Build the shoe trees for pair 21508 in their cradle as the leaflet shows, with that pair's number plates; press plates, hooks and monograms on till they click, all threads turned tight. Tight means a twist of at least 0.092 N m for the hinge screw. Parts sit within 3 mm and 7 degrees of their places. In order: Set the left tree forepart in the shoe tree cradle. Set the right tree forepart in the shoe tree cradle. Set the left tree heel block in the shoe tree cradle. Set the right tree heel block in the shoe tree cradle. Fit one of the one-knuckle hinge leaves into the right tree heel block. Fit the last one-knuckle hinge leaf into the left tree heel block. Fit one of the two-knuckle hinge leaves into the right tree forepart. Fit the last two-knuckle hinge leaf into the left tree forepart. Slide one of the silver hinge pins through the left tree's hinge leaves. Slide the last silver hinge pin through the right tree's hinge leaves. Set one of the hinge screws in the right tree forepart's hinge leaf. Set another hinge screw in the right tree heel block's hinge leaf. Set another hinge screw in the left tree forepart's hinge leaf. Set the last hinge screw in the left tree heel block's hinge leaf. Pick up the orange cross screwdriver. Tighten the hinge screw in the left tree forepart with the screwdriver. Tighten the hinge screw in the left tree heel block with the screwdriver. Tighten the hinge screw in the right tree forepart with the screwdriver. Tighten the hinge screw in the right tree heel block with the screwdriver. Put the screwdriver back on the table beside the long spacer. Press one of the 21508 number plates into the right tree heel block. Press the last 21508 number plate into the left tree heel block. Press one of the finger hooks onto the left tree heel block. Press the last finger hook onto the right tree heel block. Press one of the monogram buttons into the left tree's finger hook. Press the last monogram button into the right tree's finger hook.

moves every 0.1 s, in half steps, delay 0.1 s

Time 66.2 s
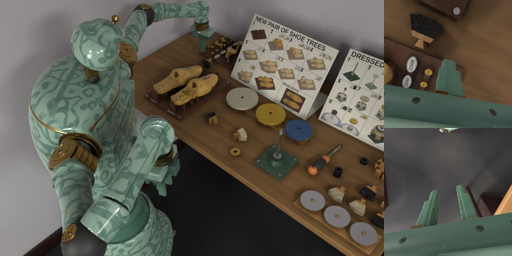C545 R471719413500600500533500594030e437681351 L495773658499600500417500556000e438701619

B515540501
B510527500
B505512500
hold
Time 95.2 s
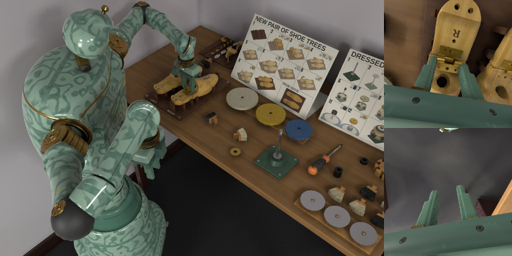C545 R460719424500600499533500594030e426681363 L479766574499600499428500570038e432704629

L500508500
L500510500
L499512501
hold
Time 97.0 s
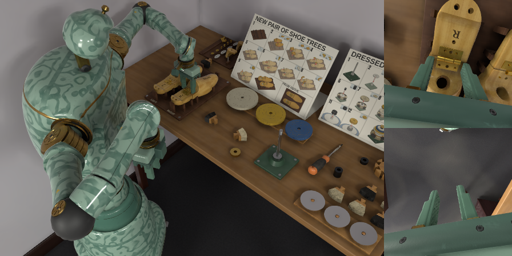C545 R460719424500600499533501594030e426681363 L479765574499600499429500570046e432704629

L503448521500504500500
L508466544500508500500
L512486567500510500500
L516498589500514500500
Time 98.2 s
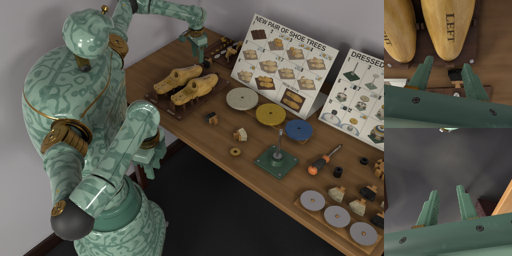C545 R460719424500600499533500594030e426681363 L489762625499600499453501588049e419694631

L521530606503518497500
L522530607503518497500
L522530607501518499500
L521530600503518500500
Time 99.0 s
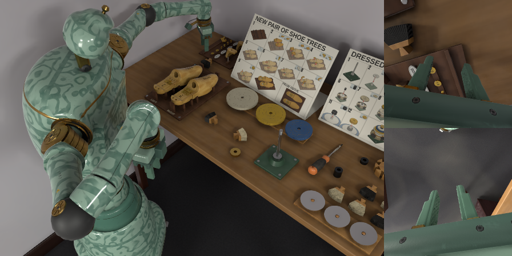C545 R460719424500600499533500594030e426681363 L497773663499600499474501597049e435706628

hold
L500500500500500500500
hold
B501501500
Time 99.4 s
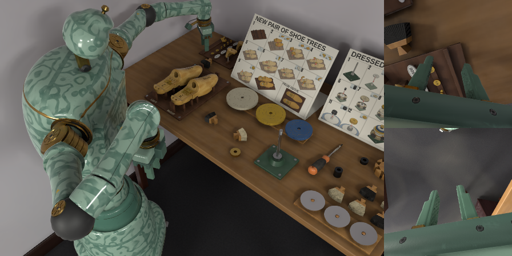C545 R460719424500600499533500594030e426681363 L497773664499600500474500597049e436707628

B504506500
B510513500
B516521500
B521528500
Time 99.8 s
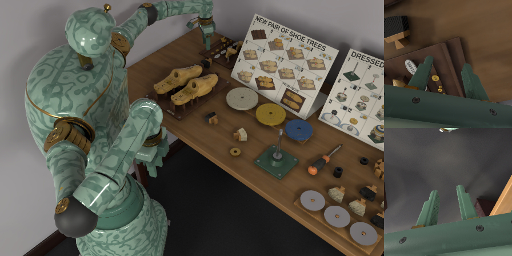C545 R463719427501600500533500594030e428681365 L500773667500600500474500597049e438707630

B524532500
B526534500
B526534500
B524531500
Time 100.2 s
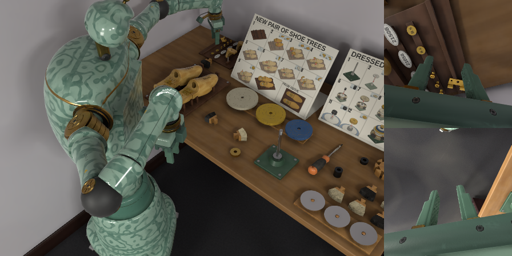C545 R475719440500600499533500594030e439681377 L512773679499600500474500597049e449707642

B520526500
L497496497 B514520500
B508511500
hold
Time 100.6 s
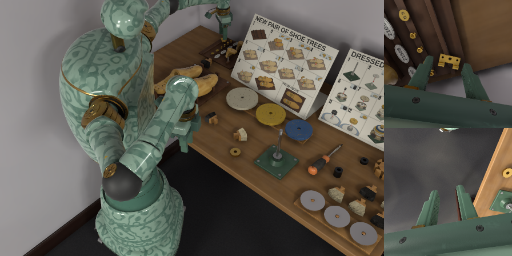C545 R484719449500600499533501594030e449681387 L521774688499600499474500597049e459707652

hold
hold
hold
hold
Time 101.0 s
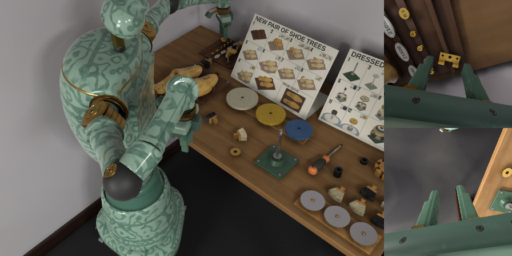C545 R484719449500600499533500594030e450681388 L521773688499600500474500597049e460707653

hold
hold
L499512501500500500497
L500524503
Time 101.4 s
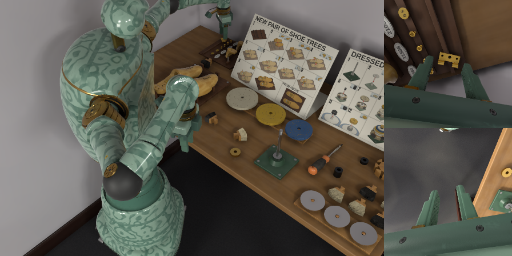C545 R484719449500600499533500594030e450681388 L521773688500600500474500597048e460707653

L499530501
L500526500
L499514501
hold
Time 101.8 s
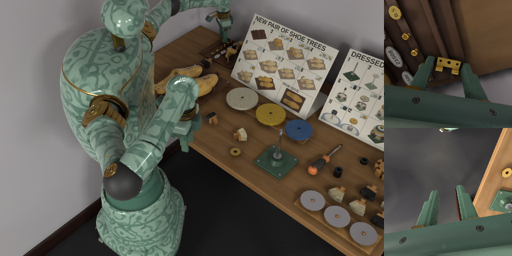C545 R484719449500600499533500594030e450681388 L521779689499600499474500597046e461709652

L499500499
L499500499501500499481
hold
hold
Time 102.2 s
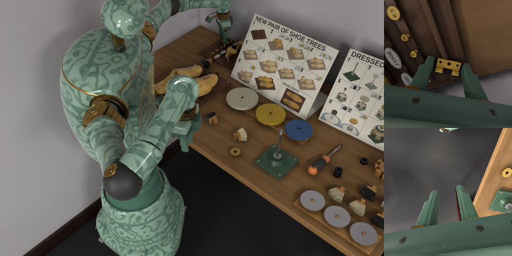C545 R484719449500600499533500594030e450681388 L521779688500600500475500597038e461709652

hold
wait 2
L500478500
L500460500
L500468500
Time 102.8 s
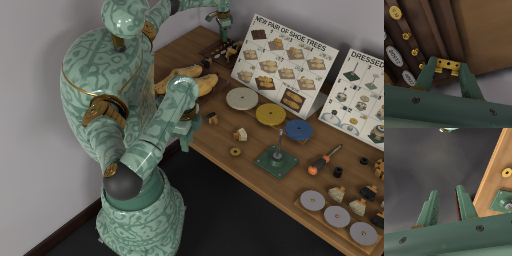C545 R484719449500600499533501594030e450681388 L521777689500600500474500597038e460708652

L500488500
hold
hold
hold
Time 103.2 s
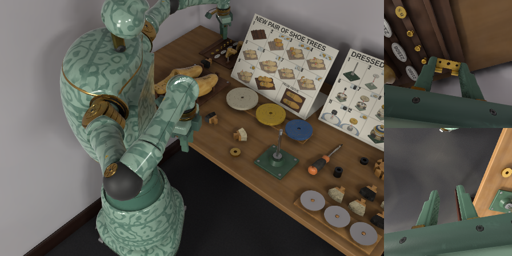C545 R484719449500600499533501595030e450681388 L521774689500600500474500597038e460707653

B499495500
B496486500
L499496496500500500500 B492476500
B489467500
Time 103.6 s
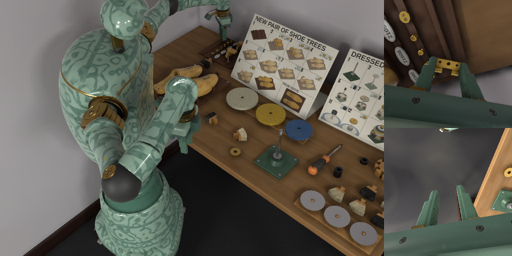C545 R483719446500600499533501595030e449681385 L520775685500600500474500597038e459707650

B487460500
B486455500
B485452500
B485451500
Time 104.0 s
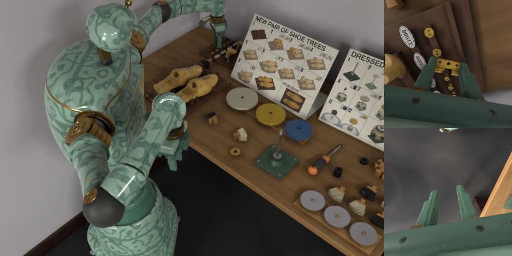C545 R475719429500600499533501594030e442681370 L512774668500600500474500597038e452707635

B485452500
L499500501 B486455500
B488462500
B490471500
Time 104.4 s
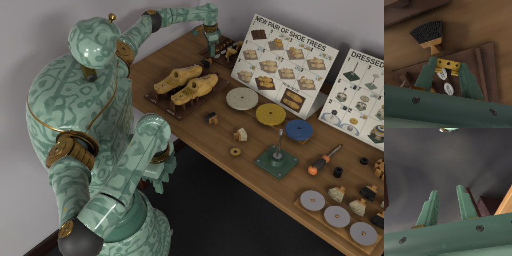C545 R466719410500600500533500594030e433681351 L503774649500600500474500597038e443707616

B493479500
B497489500
hold
hold
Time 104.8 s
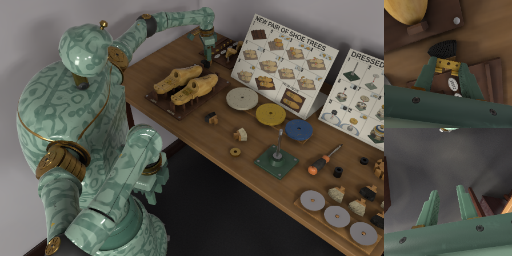C545 R463719403500600500533500594030e429681342 L500774642500600500474500597038e439707607

hold
hold
hold
hold
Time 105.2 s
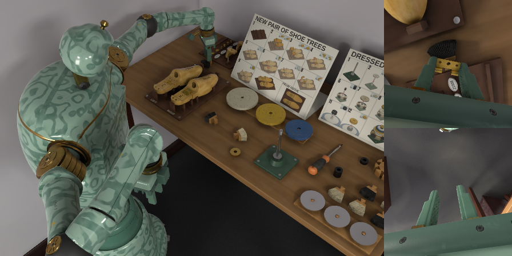C545 R463719403500600499533500594030e429681342 L500774643500600500474500597038e439707607

hold
hold
hold
L489486488500516500500
L480474478500534500500
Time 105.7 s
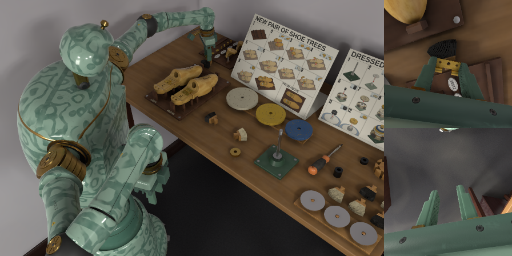C545 R463719403500600499533500594030e429681342 L500774643500600500474500597038e439707607

L469464466500552500500
L462462456500564500500
L457462450500572500500
L456464448497574500500
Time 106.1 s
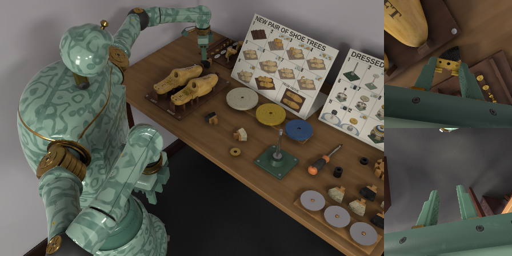C545 R463719403500600499533501594030e429681342 L495768636500600501508499600038e429699610

L457466450497572500500
L457470450499572501500
L457474450499572501500e452476498
L457476450499574501500
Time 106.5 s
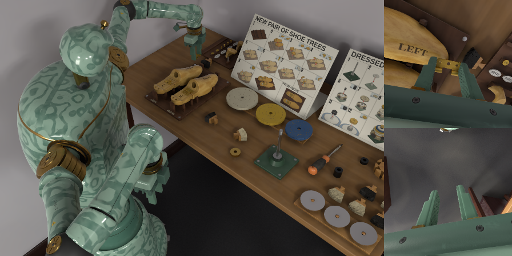C545 R463719403500600499533501594030e429681342 L486761626500600500557500582038e417690610

L457480450500574500500
L457484450500574500500
L457490450499572501500
L457492450499574501500
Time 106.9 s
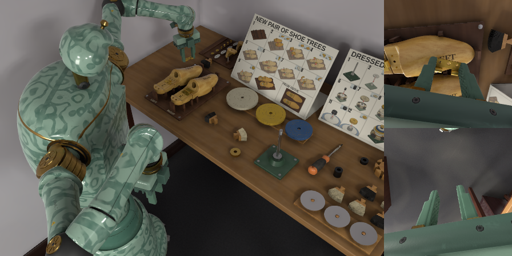C545 R463719403500600499533501594030e429680342 L477757615500600500591500542038e407685609

L457494450500572500500e459496491
L457496450500572500500e459502491
L456498451500572500500e461502490
L457500453500574500500e461504490
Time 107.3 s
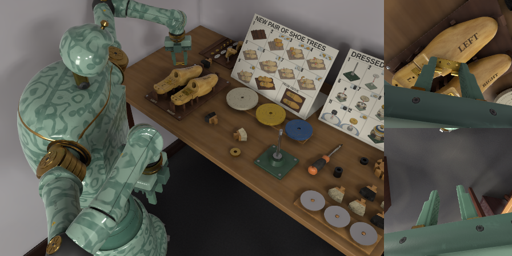C545 R463719403500600499533501594030e429681342 L468756605500600500600500491038e398684607

L461510454499568501500e466508493
L462522456499562501500e475510493
L471532465500550500500e485510495
L480536475500536500500e492514500
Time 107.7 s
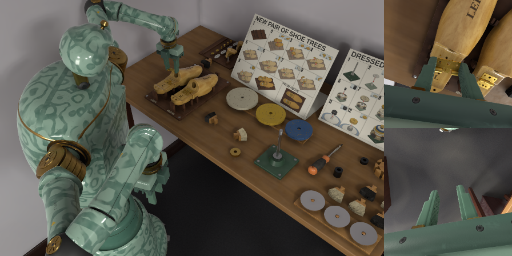C545 R463719403500600499533500594030e429681342 L460758595500600500583500444038e391685605

L488524487500520500500
hold
hold
hold
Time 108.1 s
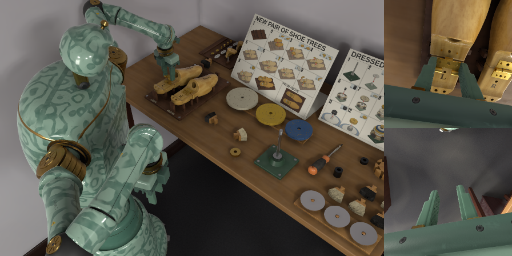C545 R463719403500600499533500594030e429680342 L457763592500600500571500430038e390687605

L501502501
L504506504
L505508506
L505508506
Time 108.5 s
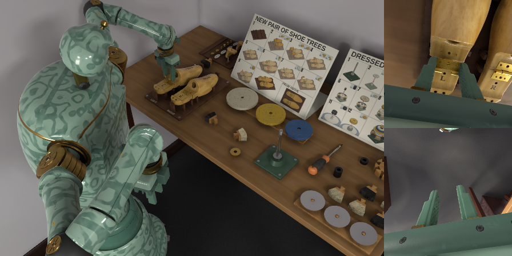C545 R463719403500600499533500594030e429681342 L457764592500600500572500430038e390687605

L505506506
L505506506500498500500
L505506506
L504506504
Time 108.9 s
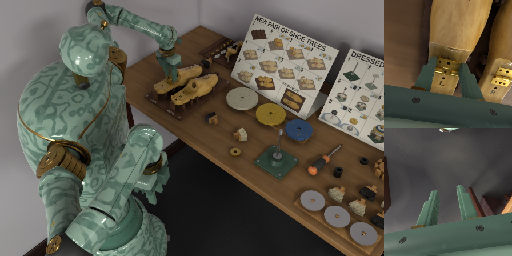C545 R463719403500600499533500594030e429681342 L459766593499600500572500431038e392688606

hold
L500504500
L499506499
hold
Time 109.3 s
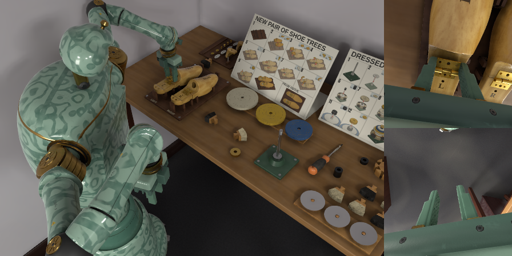C545 R463719403500600499533500594030e429681342 L459767594500600500572500431038e392688606

L499502501
L499504501
L499508501
L500500500
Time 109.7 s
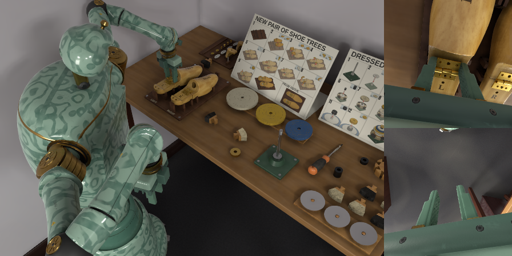C545 R463719403500600499533500594030e429680342 L459768594500600500572500431038e393688606

hold
hold
hold
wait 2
L497490500
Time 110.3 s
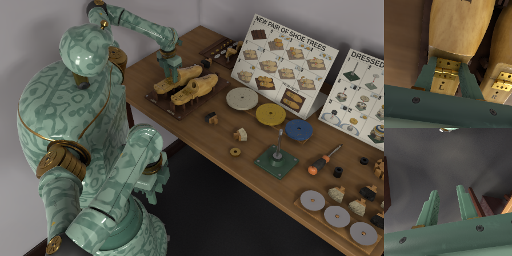C545 R463719403500600499533500594030e429681342 L459768594500600500572500431038e393688606

L494482497
L489480491500502503500
L486484488
L489492491
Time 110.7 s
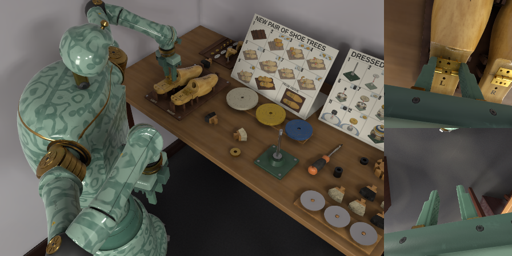C545 R463719403500600499533500594030e429681342 L458765593499600500572500431038e391687606

hold
hold
hold
L501500501
L506504503
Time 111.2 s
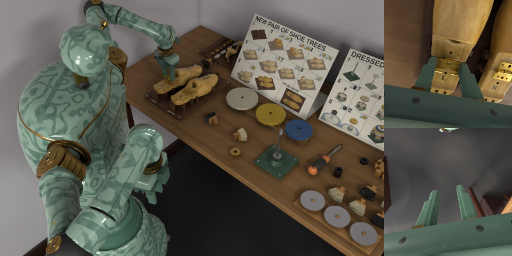C545 R463719403500600499533501594030e429681342 L457764592498600500572501430038e391686605

L507506505499500499500
L507508505
L505506506
L505506506
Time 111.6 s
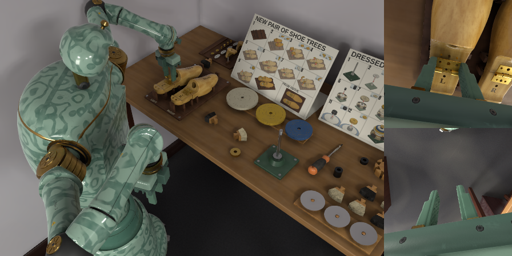C545 R463719403500600499533500595030e429681342 L458765593499600499572500430038e392687606

L504506504
hold
L501502501501498499500
L500506500
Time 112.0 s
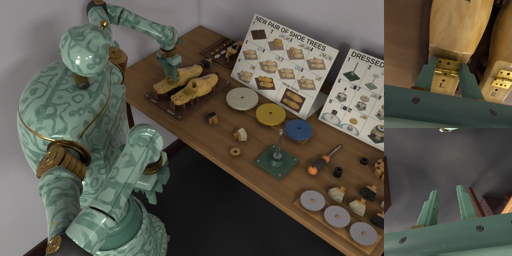C545 R463719403500600499533500594030e429681342 L459767594499600499572500430038e393687606

L500510500500500500500
L499512499
L499510499
L500506500
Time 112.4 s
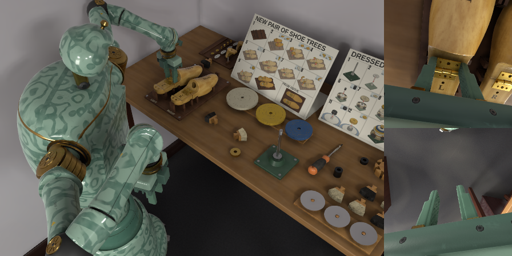C545 R463719403500600499533500594030e429681342 L459768594499600499572500431038e393688606

L500500500
hold
hold
hold
